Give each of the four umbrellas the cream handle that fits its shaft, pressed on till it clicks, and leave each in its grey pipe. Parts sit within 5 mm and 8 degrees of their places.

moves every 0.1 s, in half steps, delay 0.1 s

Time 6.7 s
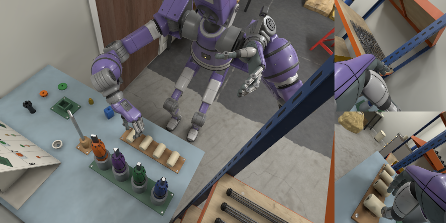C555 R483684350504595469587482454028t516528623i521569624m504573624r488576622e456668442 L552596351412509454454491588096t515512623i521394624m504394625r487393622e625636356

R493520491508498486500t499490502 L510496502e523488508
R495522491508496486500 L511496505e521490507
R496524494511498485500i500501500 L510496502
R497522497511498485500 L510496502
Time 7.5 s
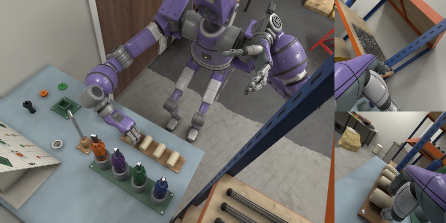C555 R481693348525595483583470453041t515519624i521575625m504575625r488576622e462669434 L557595352411509454454491588096t515512623i521394624m504394625r487393622e632633358

R500506500 L507498503e518488510
R500504500 Le517492507
hold
L501498498
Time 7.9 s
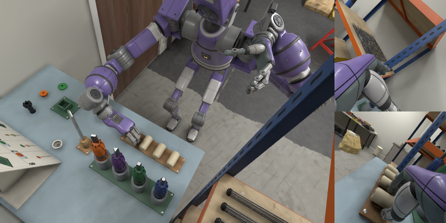C555 R482694348527595485583469453041t515519624i521575625m504575625r488576622e462669433 L558594353411509454454491588096t515512623i521394624m504394625r487393622e636631360

hold
hold
Rt500503500i500497500m500498500r500497500
Rt500508500i500492500m500492500r500491500
Rt500502500i500499500m500499500r500494500
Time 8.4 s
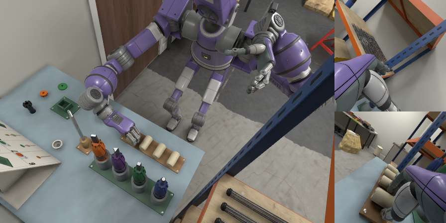C555 R482694348527595485583469453040t515520624i521574625m504574625r488575622e462669433 L558594352411509454454491588096t515512623i521394624m504394625r487393622e636631360

Rt500507499i500497500m500498500r500495500
Rt501513497i500493498m500497499r500497500
Rt501518496i500490498m500494499r500497500
Rt501515496
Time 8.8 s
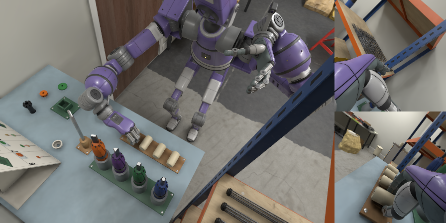C555 R482694348527595485583469453029t515527624i521569625m504570625r488567622e462669433 L558594352411509454454491588096t515512623i521394624m504394625r487393622e636631360

R500492500498502504500t501515496i499491498m500494498r500498500
R502482501497504507500i499490498
R502468501491508516500
R504454502486514522500
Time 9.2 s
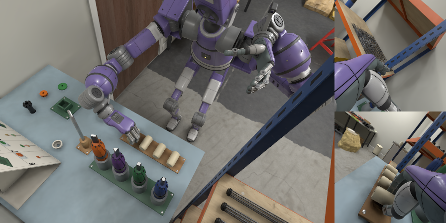C555 R482692348524596484583471452027t515527624i521569625m504570625r488564622e462669434 L558594352411509454454491588096t515512623i521394624m504394625r487393622e636631360

R506440501484516528500
R510434498484516528500e475474522
R511430496484516528500
R509432495484516528500
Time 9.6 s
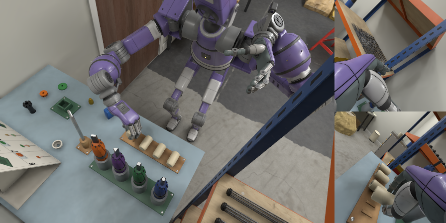C555 R482681348504596471582481446027t515527624i521569625m504570625r488564622e457666440 L558594352411509454454491588096t515512623i521394624m504394625r487393622e636631360

R508432491484516528500
R509434489484516528500
R510434487483518530500
R511434485483518530500
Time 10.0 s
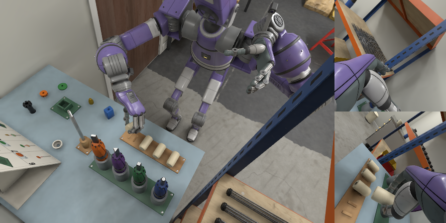C555 R483666345480590461578490438027t515527624i521569625m504570625r488564622e454659439 L558594352411509454454491588096t515512623i521394624m504394625r487393622e636631360

R512432483483516530500
R509438480485516529500
R508438477485516529500
R509438475484516528500
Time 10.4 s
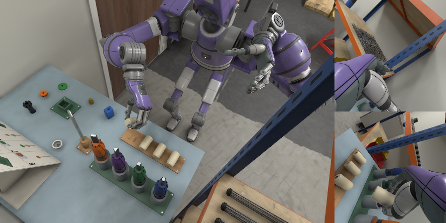C555 R484652342457578454571498429027t515527624i521569625m504570625r488564622e456651434 L558594352411509454454491588096t515512623i521394624m504394625r487393622e636631360

R507438473483516530500
R505442467483516530500
R503446464483518530500
R500448461483518530500
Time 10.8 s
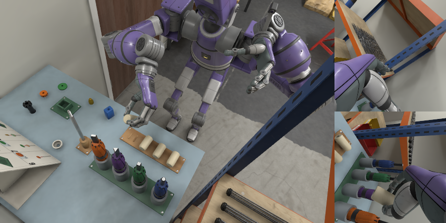C555 R485638336437561452562503421027t515527624i521569625m504570625r488564622e461643427 L558594352412509454454491588096t515512623i521394624m504394625r487393622e636631360

R498452455483516530500
R496458450483516530500
R492470444485516530500e535474469
R485482439485516530500
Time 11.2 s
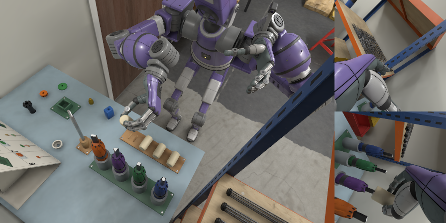C555 R484627326420540455550504414027t515527624i521569625m504570625r488564622e468637419 L558594352412509454454491588096t515512623i521394624m504394625r487393622e636631360

R481498439483516530500
R480516446484516528500
R485526459484516526500
R488530473488512523500
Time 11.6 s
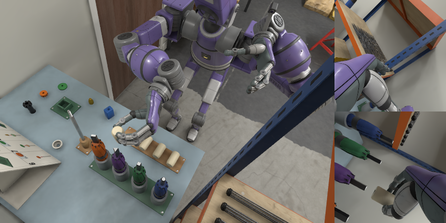C555 R480625314409517463538503408027t515527624i521569625m504570625r488564622e476636413 L558594352412509454454491588096t515512623i521394624m504394625r487393622e636631360

R494526484491506516500
R496516494
R498508499
Rt500515496
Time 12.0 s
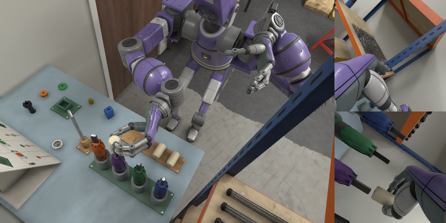C555 R478629310405504468532501405027t515527624i521569625m504570625r488564622e479640411 L558594352411509454454491588096t515512623i521394624m504394625r487393622e636631360

hold
hold
R499502502496504498500
R497502503495508496500
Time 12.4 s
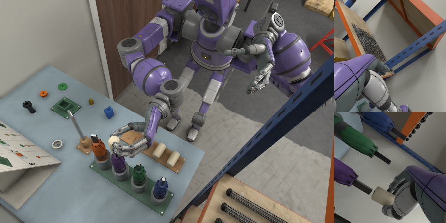C555 R478630311405504468533501405027t515527624i521568625m504570625r488564622e478640411 L558594352411509454454491588096t515512623i521394624m504394625r487393622e636631360

R497504503495506496500
R497504501
R499508502
R500510500
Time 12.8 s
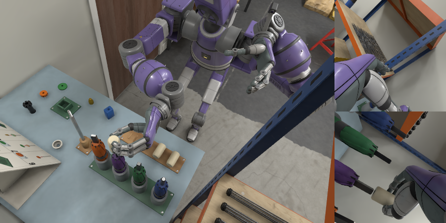C555 R477630311404505471529497404027t515527624i521568625m504570625r488564622e479641411 L558594352411509454454491588096t515512623i521394624m504394625r487393622e636631360

R500510500
R500508500
R500508500
R500510500
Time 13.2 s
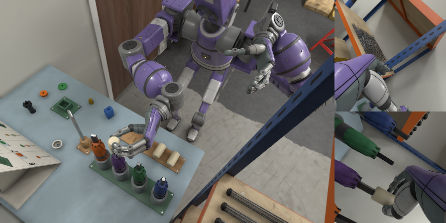C555 R477632311404505471529497404027t515527624i521568625m504570625r488564622e479642411 L558594352411509454454491588096t515512623i521394624m504394625r487393622e636631360

hold
hold
hold
Rt500508498i500495499m500497499
Rt499500500i500499500m500499500
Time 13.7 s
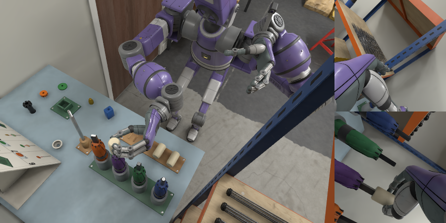C555 R477634311404505471529497404027t515527624i521569625m504570625r488564622e479643411 L558594352411509454454491588096t515512623i521394624m504394625r487393622e636631360

Rt500499500i500501500m500501500r500501500
Rt500499500i500502500m500502500r500502500
Rt500499500i500503500m500503500r500503500
Rt500498500i500503500m500503500r500504500
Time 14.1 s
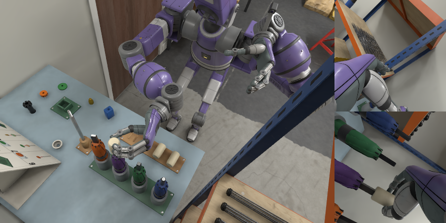C555 R477634311404505471529497404031t515525624i521571626m504572625r488566622e479643411 L558594352411509454454491588096t515512623i521394624m504394625r487393622e636631360

Rt500494500i500504500m500503500r500509500
Rr500508500
hold
hold
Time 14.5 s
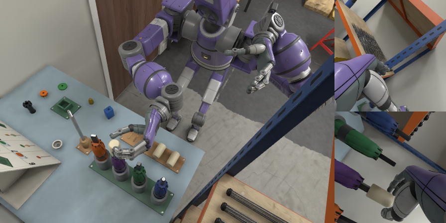C555 R477634311404505471529497404040t514520624i521575626m504575625r488575622e479643411 L558594352411509454454491588096t515512623i521394624m504394625r487393622e636631360

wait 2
R498498499505496493500
R497492501510490482500
R494472504514486473500
R493448506515484470500e487454510
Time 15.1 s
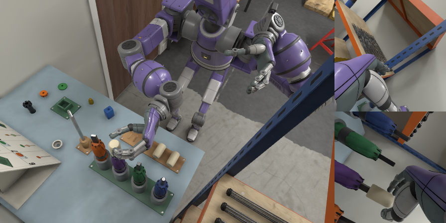C555 R477633311406511468532499405041t514519624i521575626m504575625r488575622e478642411 L558594352411509454454491588096t515512623i521394624m504394625r487393622e636631360

R492440509515482470500
R488446517515482470500
R483468519515482470500
R481482518515482470500
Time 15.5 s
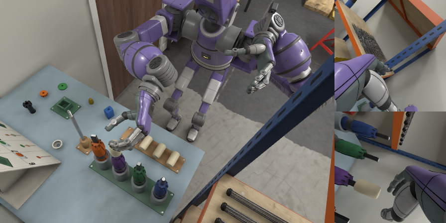C555 R476623313416535460544501410041t514519624i521575626m504575625r488575622e475633414 L558594352411509454454491588096t515512623i521394624m504394625r487393622e636631360

R482500516515482470500
R484514513515482470500
R489524506512486477500
R495528502507494488500
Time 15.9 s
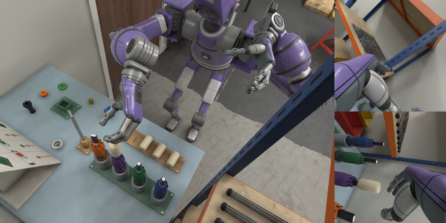C555 R473623316431557455555501417041t514519624i521575626m504575625r488575622e471631417 L558594352411509454454491588096t515512623i521394624m504394625r487393622e636631360

R498530499
R500530500500500500500
R500532500
R498540499
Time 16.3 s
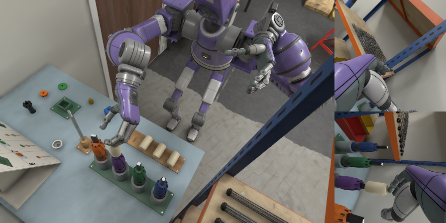C555 R473628316436561454558499419041t514519624i519575625m504575625r488575622e470634418 L558594352411509454454491588096t515512623i521394624m504394625r487393622e636631360

R497544497 L499502497
R495548496
R493548495i506499500
Ri507498501
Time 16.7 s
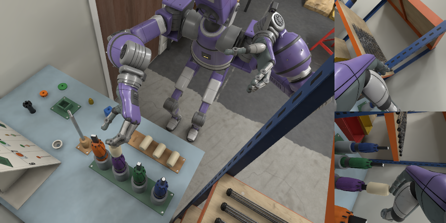C555 R473630317436560451558496419042t514519624i515576625m503575625r488575622e468637419 L558594353411509454454491588096t515512623i521394624m504394625r487393622e636631360

Ri508497501
R494544493i509497501m501499500
Ri510496501
R494528493i510495501
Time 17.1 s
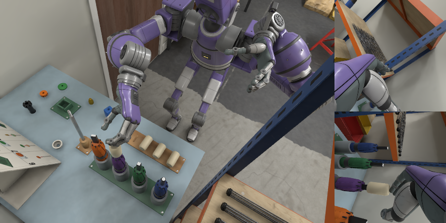C555 R473630317436559450558495419043t514519624i515577625m503576625r488575622e468637419 L558594353411509454454491588096t515512623i521394624m504394625r487393622e636631360

R494498493i510495501
R502482505i509495500
R517482527511498500500i508497500e495476507
R534498552511494496500
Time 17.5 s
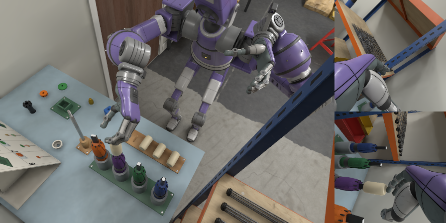C555 R473627318437562454558499419040t514519624i525572625m504575625r488575622e469634418 L558594352411509454454491588096t515512623i521394624m504394625r487393622e636631360

R546522570512488492500i499502500
R552546571514484489500i494503500
R550566565517482486500i494503500
R548578556517482486500
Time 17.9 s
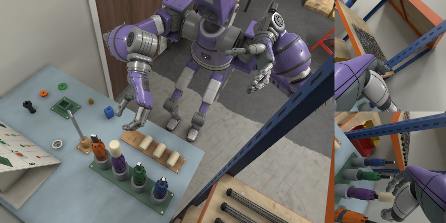C555 R483633331445569453566501424041t514519624i523574625m504575625r488575622e464637423 L558594352411509454454491588096t515512623i521394624m504394625r487393622e636631360

R545586548517482486500
R542592540517482486500
R536594533515482485500
R528598525515484485500e491552526
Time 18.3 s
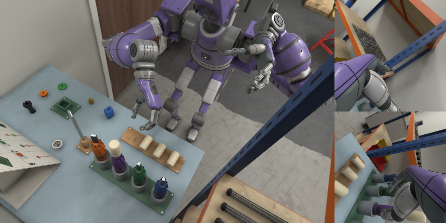C555 R493651341458579456575503434041t514519624i521574625m504575625r488575622e460648428 L558594352411509454454491588096t515512623i521394624m504394625r487393622e636631360

R525602517515482485500
R518598510515482487500
R511590500515482487500
R503572497514486489500
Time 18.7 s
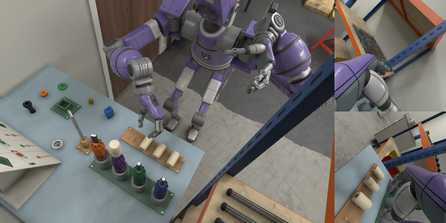C555 R498672345472587460583501444041t514519624i521574625m504575625r488575622e459659433 L558594352411509454454491588096t515512623i521394624m504394625r487393622e636631360

R500548496508490491500
R497526497504494495500
hold
hold
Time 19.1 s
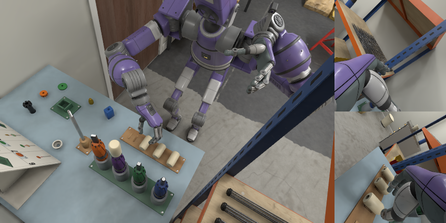C555 R498681344479591463587500450041t514519624i521574625m504575625r488575622e460665434 L558594352411509454454491588096t515512623i521394624m504394625r487393622e636631360

hold
R496508494511500494500
R494518489521500487500
R490532483529500484500
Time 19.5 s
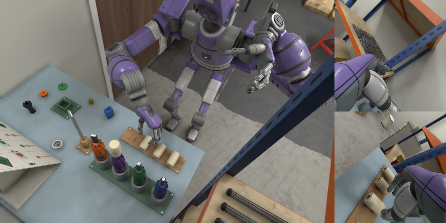C555 R498683343482593468587500450041t514519624i521574625m504575625r488575622e460664433 L558594353411509454454491588096t515512623i521394624m504394625r487393622e636631360

R489538480531500483500
R490540483533500479500
R492536488532500481500
R497526492523500486500
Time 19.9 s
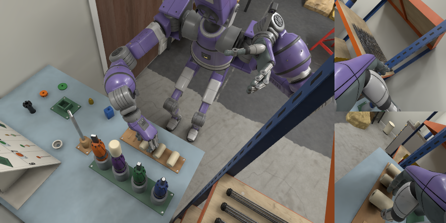C555 R496691341495599491587499450041t514519624i521574625m504575625r488575622e466663425 L558594352412509454454491588096t515512623i521394624m504394625r487393622e636631360

R500516496514502493500
R498508499506502496500
hold
R500500500
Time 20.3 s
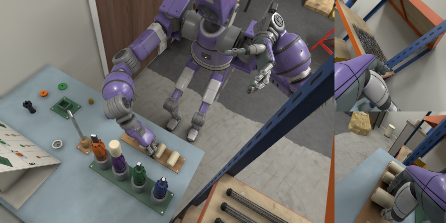C555 R496694340501600500586500450041t514519624i521574625m504575625r488575622e471661421 L558594352411509454454491588096t515512623i521394624m504394625r487393622e636631360

hold
Rt501503500i500497500m500497500r500497500
Rt501508500i500492500m500492500r500491500
Rt500502500i500499500m500499500r500494500
Rt500507499i500496499m500499499r500495500
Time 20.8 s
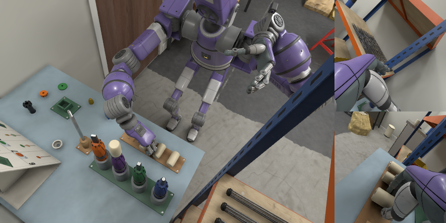C555 R496694340501600500586500450034t515522624i521571625m504571625r488572622e471662421 L558594352411509454454491588096t515512623i521394624m504394625r487393622e636631360

Rt501512497i499494498m500498499r500497500
Rt501517496i499490498m500495499r500497500
hold
R500492500497500503500m500495499
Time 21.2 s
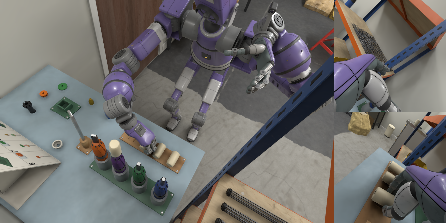C555 R496694340501600500586500450028t515526624i521568625m504570625r488566622e471662421 L558594352411509454454491588096t515512623i521394624m504394625r487393622e636631360

R502480501491498505500t502515496i500491498r500499500
R504458500483498510500i500490498m500494499r500498500
R506440501473498512500
R511426496467498516500e472480520
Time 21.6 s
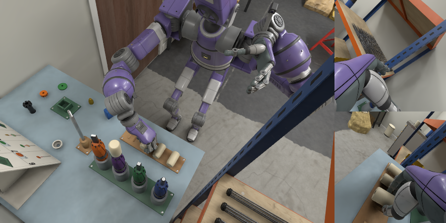C555 R496689340497600494587500451026t515528624i521568625m504569625r488565622e469661422 L558594352411509454454491588096t515512623i521394624m504394625r487393622e636631360

R515418491467498516500e478476515
R521414487467496516500
R522418484467496516500
R524420480466498518500
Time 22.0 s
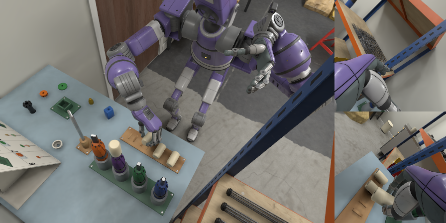C555 R499672338486594469588498453026t515528624i521568625m504569625r488563622e464657425 L558594352411509454454491588096t515512623i521394624m504394625r487393622e636631360

R526420474464498517500
R527424473465496515500
R527426468465496515500
R527428464466496518500t500514496i500490497
